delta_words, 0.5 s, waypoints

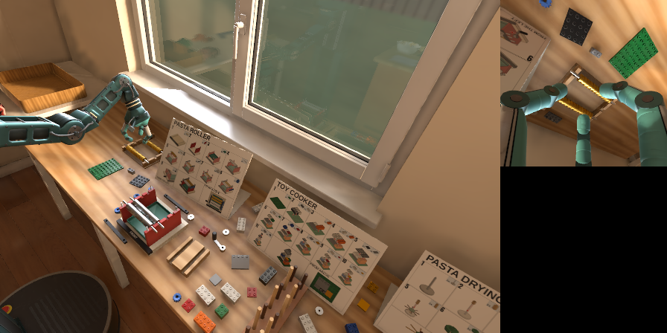R -420 721 994, -14 99 9, -88 -16 45, 48, tips 0 -33 152, 28 16 152, -28 16 152. Base. Camera 918, 6 64 76, 99 -10 0

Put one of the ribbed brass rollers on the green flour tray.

R left 29 down 43 away 46 tipnear 1 ccw 51 tipright 6 open 1t500500500i500499499m500500500 B500500500
